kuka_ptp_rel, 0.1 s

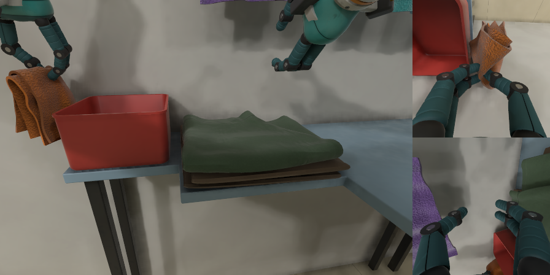R joints 63 68 -38 138 13 -85 -105, 564 -214 1004, 94 -2 -33, -33 0 -94, 50, tips 0 -34 145, 12 33 146, -12 33 147. L joints 92 59 -48 90 69 -95 -44, 630 232 956, 33 5 -94, 0 100 5, 3, tips 0 12 144, 12 -9 145, -12 -7 146. Torso joints 414. Base. Head -8 23. Camera 192 -14 980, 91 -14 -39, -15 -99 0

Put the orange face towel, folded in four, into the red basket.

R: GRIP(49.9)
L: PTP_REL {A1 0.54, A2 -1.54, A3 -0.66, A4 -0.78, A5 -0.34, A6 -0.61, A7 0.63}
L: GRIP(0.0)
